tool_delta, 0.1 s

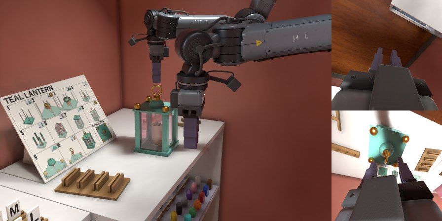R -35 238 1179, 0 100 0, 7 0 -100, 56. L 58 278 670, 0 100 0, 19 0 98, 24. Base. Camera 522, 0 30 96, 100 0 0

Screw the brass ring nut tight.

R500518481499500460500 L500500500 B500500500
